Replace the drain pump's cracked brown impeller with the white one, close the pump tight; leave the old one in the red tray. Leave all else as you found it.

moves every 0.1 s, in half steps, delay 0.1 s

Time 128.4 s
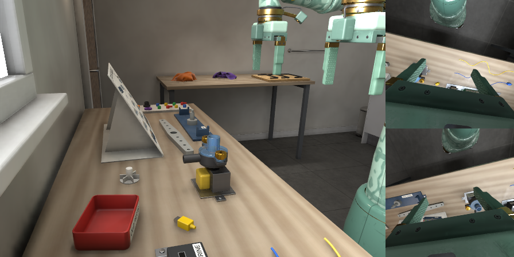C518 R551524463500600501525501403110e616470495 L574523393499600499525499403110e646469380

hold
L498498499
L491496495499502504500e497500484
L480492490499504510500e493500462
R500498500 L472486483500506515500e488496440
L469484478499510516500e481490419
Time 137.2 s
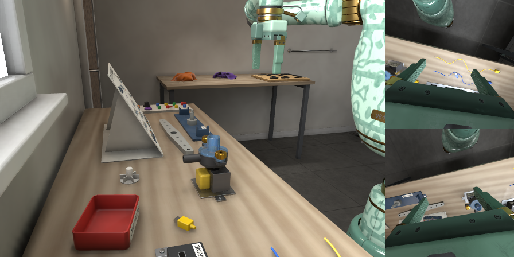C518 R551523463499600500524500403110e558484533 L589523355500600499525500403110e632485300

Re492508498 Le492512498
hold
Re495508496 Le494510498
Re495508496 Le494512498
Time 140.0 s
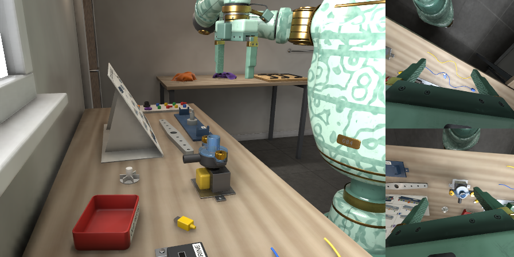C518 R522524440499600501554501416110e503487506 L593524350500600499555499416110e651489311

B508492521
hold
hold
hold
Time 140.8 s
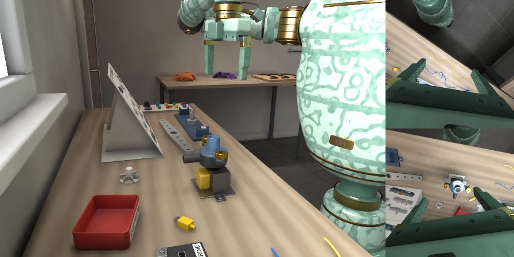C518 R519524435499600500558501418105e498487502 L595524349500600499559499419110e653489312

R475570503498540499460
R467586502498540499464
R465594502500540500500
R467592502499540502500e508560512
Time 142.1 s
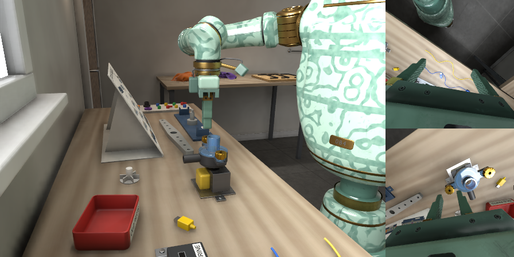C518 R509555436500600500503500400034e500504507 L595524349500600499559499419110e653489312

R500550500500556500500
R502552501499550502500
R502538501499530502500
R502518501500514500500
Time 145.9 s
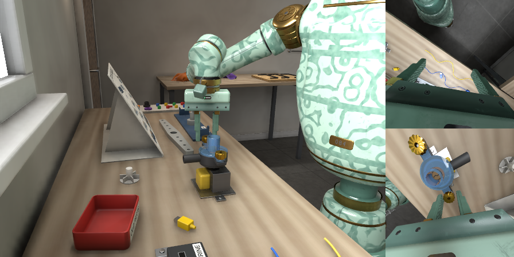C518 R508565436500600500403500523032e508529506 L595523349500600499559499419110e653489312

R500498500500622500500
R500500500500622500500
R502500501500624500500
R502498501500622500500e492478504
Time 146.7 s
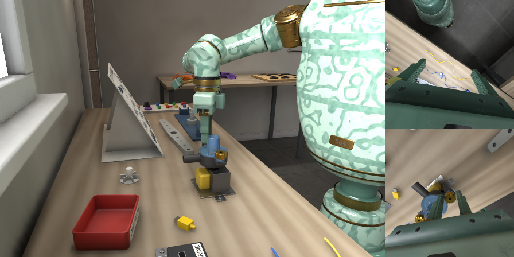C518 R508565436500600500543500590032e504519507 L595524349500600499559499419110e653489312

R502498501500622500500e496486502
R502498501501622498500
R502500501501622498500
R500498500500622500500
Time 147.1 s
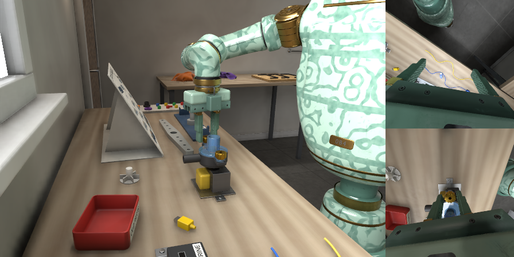C518 R508565436500600500597500523032e503515508 L595524349500600499559499419110e653489312

R500498500500622500500
R500498500500624500500
R500500500501624498500
R500500500501622498500e497490500
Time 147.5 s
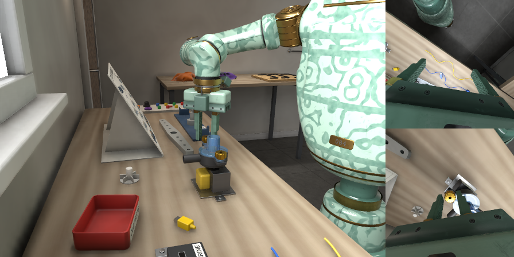C518 R508565436500600500579500438032e502511508 L595524349500600499559499419110e653489312

R502498501500622500500
R502498501500622500500
R500498500500622500500
R500500500500614500500
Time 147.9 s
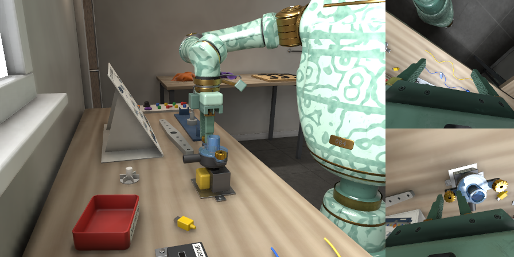C518 R508565436500600500501500400032e501508508 L595523349500600499559499419110e653489312

R502500501500572500500
R502500501500528500500
hold
hold
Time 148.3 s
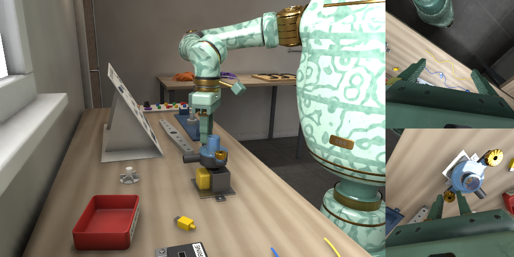C518 R509565436500600500469500405032e501507508 L595524349500600499559499419110e653489312

R500498500500450500468
R500498500500400500500
R502498501500378500500
R500498500500378500500e504522501
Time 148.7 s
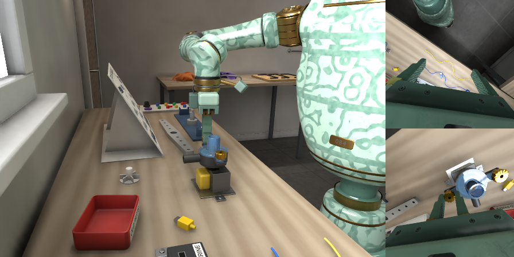C518 R509565436500600500525500403025e501508508 L595524349500600499559500419110e653489312

R500498500500378500500
R500498500498376499500
R500498500498376499500
R499498502497378500500
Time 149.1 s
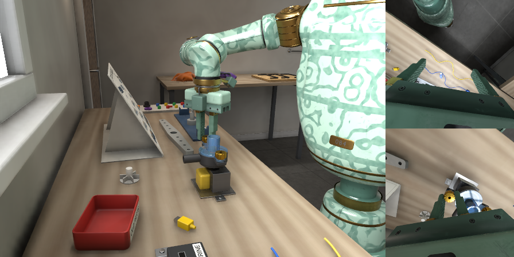C518 R509565436500600500591500460024e502512507 L595523349500600499559500419110e653489312

R499498502497378500500
R499498502499378502500
R499498502500378500500e506522499
R499498502499378502500
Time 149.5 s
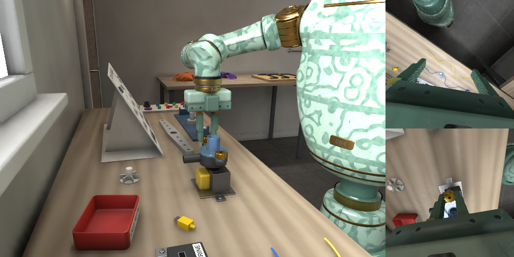C518 R509565436500600500589500546024e503516508 L595524349500600499559500419110e653489312

R497498500499378502500
R496498502499378502500
R496498502499378502500
R497498500499378502500e510524498
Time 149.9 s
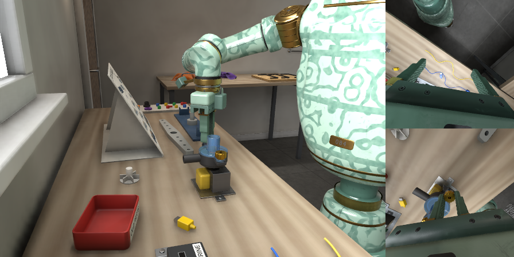C518 R509565436501600500520500598024e504520507 L595523349500600499559500419110e653489312

R497498500499378502500
R496498499497378500500
R496498499497378500500
R496498499497376500500e513530497
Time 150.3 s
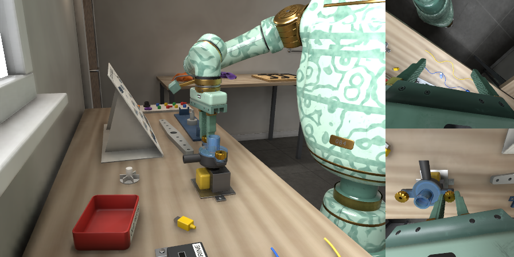C518 R509565436501600501437500578024e506524506 L595523349500600499559500419110e653489312

R497498497497376500500
R497498497497378500500
R497498497496378499500
R497498497496394499510e517532495
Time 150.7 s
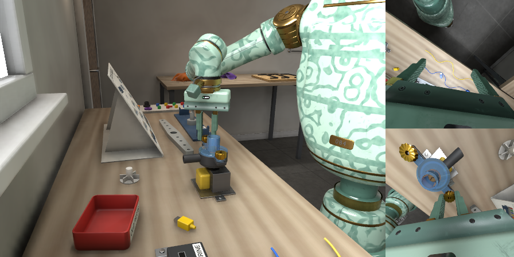C518 R509565436500600501400500499024e508530505 L595523349500600499559500419110e653489312

R498498499497476500508
R501500498498566499500
R501500498500614500500
R502500501500622500500e489474507
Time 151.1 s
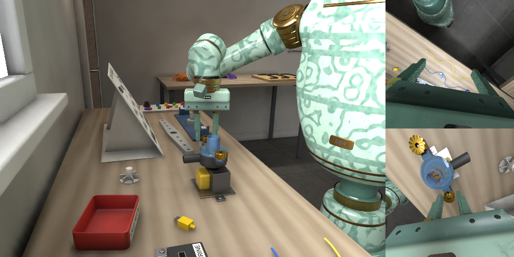C518 R508565436500600500403500523032e508528506 L595523349500600499559499419110e653489312

R500498500500622500500
R502498501500622500500
R500498500500622500500e489476504
R500500500501622498500
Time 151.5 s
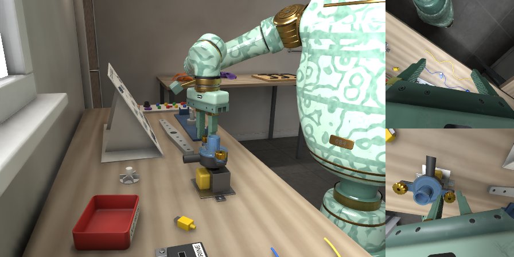C518 R509565436500600500457500590032e506523507 L595524349500600499559499419110e653489312

R500500500501624498500
R500498500500622500500
R502498501500622500500e495484503
R502498501501622498500
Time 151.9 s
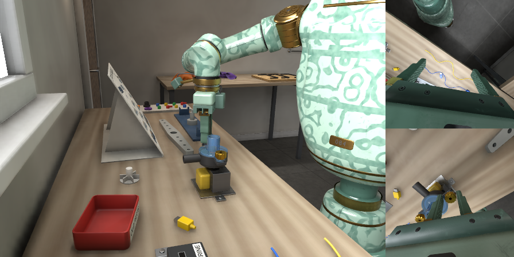C518 R508565436500600500543500590032e504519508 L595524349500600499559499419110e653489312

R502498501501622498500
R500500500500622500500
R502500501500622500500
R502498501501622498500
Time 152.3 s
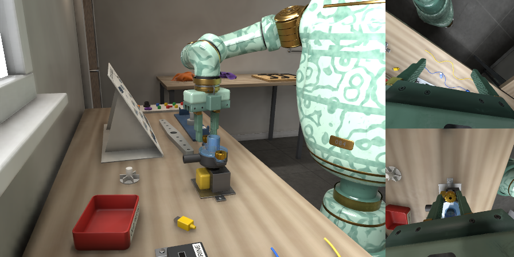C518 R509565436500600499597500523032e503514508 L595524349500600499559499419110e653489312

R500498500501622498500e497486497
R500500500501622498500
R502500501500622500500
R502498501502622501500
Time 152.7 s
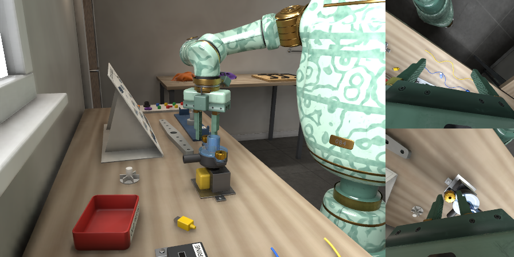C518 R509565436500600500579500439032e502511508 L595524349500600499559499419110e653489312

R500498500501622498500
R500500500501622498500
R500500500500624500500
R500498500500614500500e498492499
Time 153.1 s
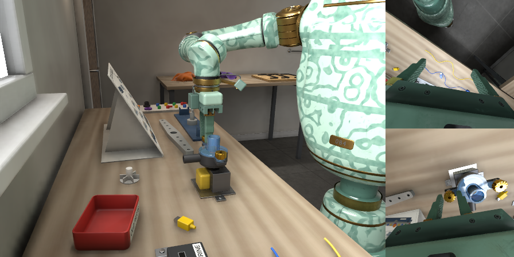C518 R508565436500600500501500400032e501507508 L595524349500600499559499419110e653489312

R502498501500572500500
R502500501500528500500
hold
hold
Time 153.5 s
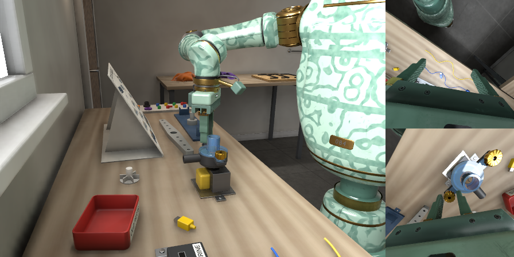C518 R509565436500600500469500405032e501507508 L595524349500600499559499419110e653489312

R500498500500450500468
R500498500500400500500
R500498500499378502500
R500498500499378502500
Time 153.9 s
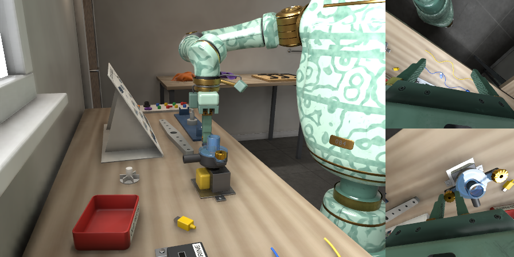C518 R509565436500600500525500403025e501508508 L595524349500600499559500419110e653489312

R500498500500378500500
R500498500500378500500
R500498500498378499500
R499498502498378499500e506522502
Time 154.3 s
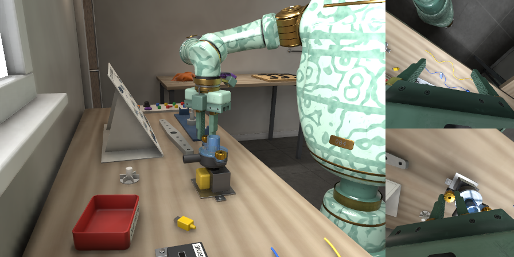C518 R509565436500600500591500459025e502511507 L595524349500600499559500419110e653489312

R499498502498376499500
R499498502499376502500
R499498502499378502500
R499498502499378502500
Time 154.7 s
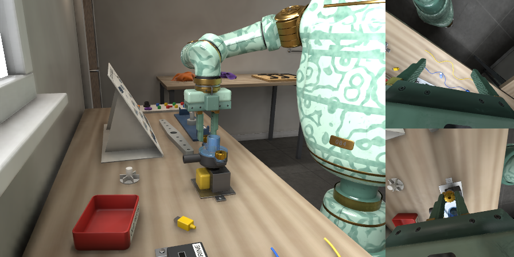C518 R509565436500600500589500546025e503515508 L595523349500600499559500419110e653489312

R497498500499378502500
R497498500499378502500e508524499
R496498502499378502500
R497498500499378502500
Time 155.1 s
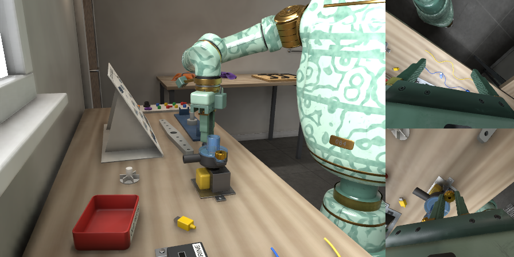C518 R509565436500600500520500598025e504520507 L595523349500600499559500419110e653489312

R497498500499378502500
R496498499497378500500e510526498
R496498499497378500500
R496498499497378500500
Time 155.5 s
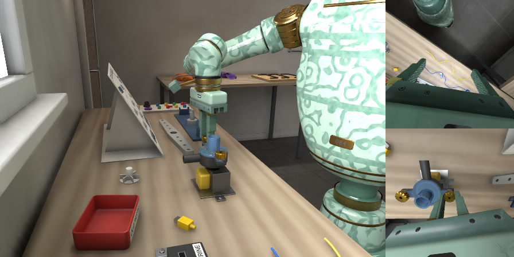C518 R509565436500600501437500577025e506524506 L595524349500600499559500419110e653489312

R497498497497376500500e514530496
R497498497497376500500
R497498497497378500500
R498498499497394500510
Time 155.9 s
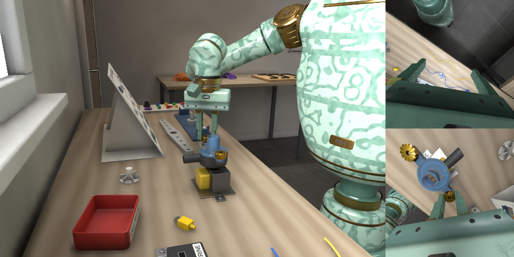C518 R509565436500600501400500499025e508530505 L595523349500600499559499419110e653489312

R498498499497476500508e506512499
R501500498498566499500
R501500498500614500500
R500498500500622500500e488472506
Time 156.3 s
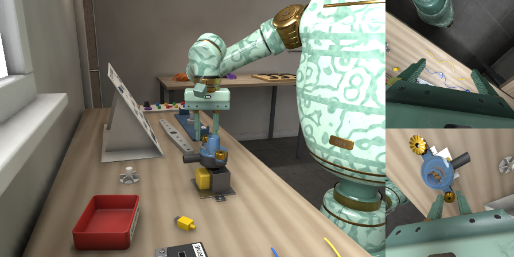C518 R508565436500600500403500523033e508528506 L595523349500600499559499419110e653489312

R500498500500622500500
R502500501500622500500
R500500503500622500500
R502498501501622498500e492480504
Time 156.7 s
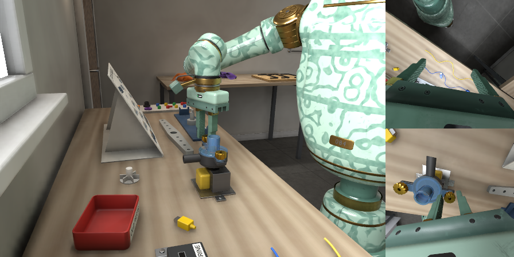C518 R509565436500600500457500590033e505522507 L595524349500600499559499419110e653489312

R500498500501624498500
R500500500500622500500
R500498500500622500500
R502498501500622500500
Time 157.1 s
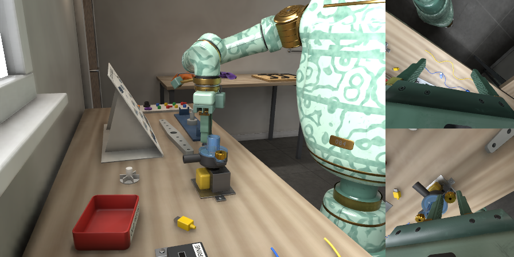C518 R508565436500600500543500590033e504518508 L595524349500600499559499419110e653489312

R502498501501622498500e494484501
R500500500501622498500
R500500500500622500500
R500498500502622501500
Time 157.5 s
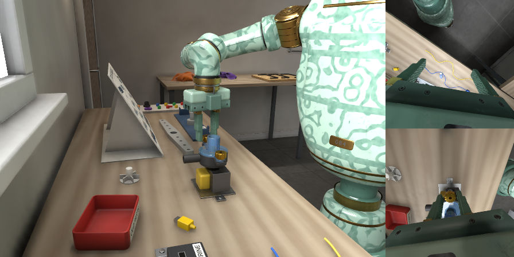C518 R508565436500600500597500523033e502514508 L595524349500600499559499419110e653489312

R502498501500622500500
R502498501500624500500
R502500501501624498500
R500500500501622498500e498490499
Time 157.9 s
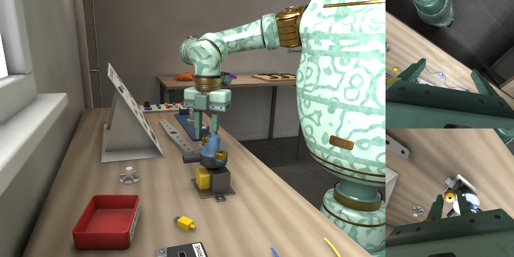C518 R509565436500600500579500438033e501510508 L595523349500600499559499419110e653489312

R500500500500622500500
R500498500500622500500
R502498501500622500500
R500498500500614500500
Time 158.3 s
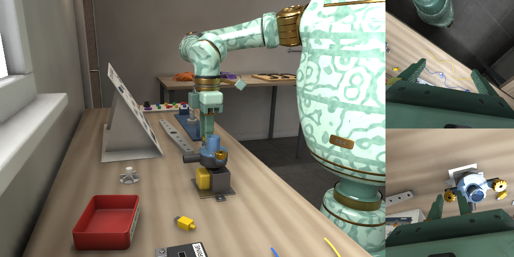C518 R508565436500600500501500400033e501507507 L595524349500600499559499419110e653489312

R500500500500572500500
R500500500500528500500
R502500501
hold
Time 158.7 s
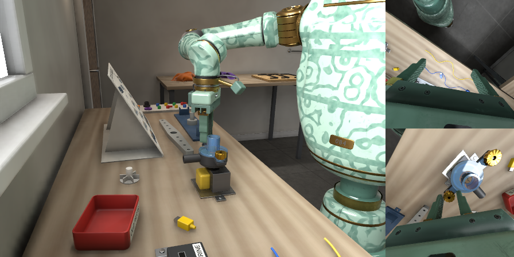C518 R508565436500600500469500405033e501506507 L595524349500600499559499419110e653489312

hold
hold
R500498500500450500468
R500498500500400500500
R500498500500380500500
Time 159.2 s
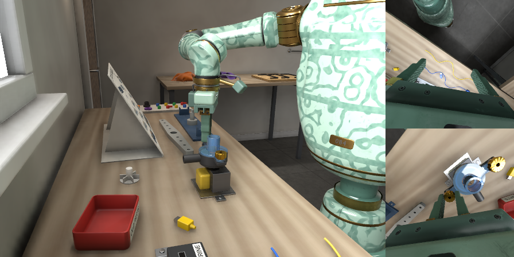C518 R508565436500600500504500400025e501507507 L595523349500600499559499419110e653489312

R500498500500378500500
R500498500497378500500e506522502
R502498501498378499500
R502498501498378499500
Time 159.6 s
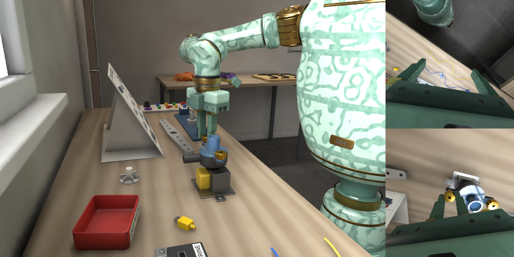C518 R509565436500600500580500440025e502511507 L595524349500600499559500419110e653489312

R500498503498378499500
R499498502500376500500
R499498502500376500500
R499498502500378500500e506522499
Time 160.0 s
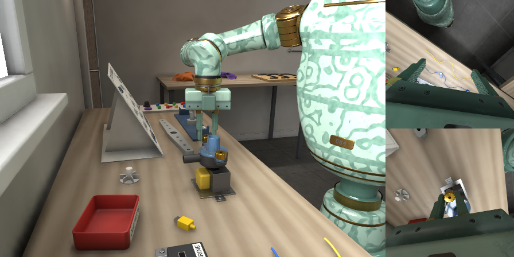C518 R509565436500600500597500525025e502514507 L595523349500600499559500419110e653489312

R497498503500378500500
R497498503498378499500
R496498502498378499500
R496498502499378502500
